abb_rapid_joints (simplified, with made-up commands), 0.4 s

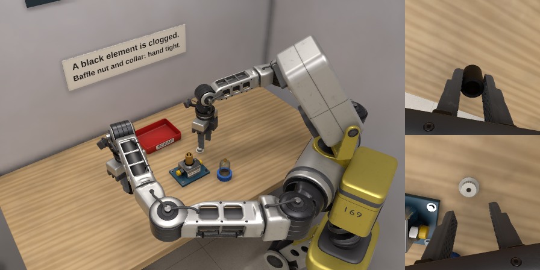R joints 95 26 -100 82 -84 83 -128, 504 -109 57, 0 0 -100, 6 -100 0, 42. L joints 92 40 -80 73 88 -101 22, 539 262 137, 0 0 -100, -19 -98 0, 25. Torso joints 367. Base. Camera -87 854 1047, 40 -65 -65, -85 -53 1
T_ROB_R: MoveAbsJ [94.9,25.7,-100.2,81.9,-84.2,82.7,-128.0], v10, fine, tool0;
T_ROB_R: g_MoveTo 41.8;
T_ROB_L: MoveAbsJ [91.6,39.9,-79.8,72.6,87.9,-101.1,21.5], v10, fine, tool0;
T_ROB_L: g_MoveTo 24.8;
Set_torso [367.1];
Set_base [0.0,0.0,0.0];

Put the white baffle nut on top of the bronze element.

T_ROB_R: MoveAbsJ [92.0,23.2,-100.8,76.0,-85.4,80.7,-131.0], v80, fine, tool0;
T_ROB_L: g_MoveTo 19.0;
Set_base [0.1,0.0,0.0];
